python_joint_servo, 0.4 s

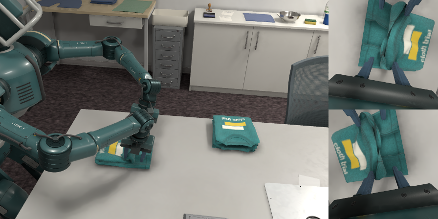R joints 79 24 -85 74 -81 83 -40, 502 -63 773, -19 26 -94, 98 1 -20, 50. L joints 90 25 -103 76 -68 73 -43, 499 76 773, -20 -25 -95, -98 0 20, 50. Torso joints 268. Base. Camera 674 -1024 1559, -6 86 -51, 100 9 3
right.servo_j([1.371, 0.418, -1.488, 1.300, -1.421, 1.445, -0.702])
right.gripper.move(0.050)
left.servo_j([1.565, 0.435, -1.804, 1.324, -1.185, 1.281, -0.748])
left.gripper.move(0.050)
torso.move(0.268)
base.move(0.000, 0.000, 0.000)

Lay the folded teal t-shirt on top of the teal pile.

right.servo_j([1.379, 0.486, -1.499, 1.468, -1.497, 1.373, -0.615])
right.gripper.move(0.070)
left.servo_j([1.603, 0.488, -1.827, 1.481, -1.283, 1.184, -0.650])
left.gripper.move(0.070)
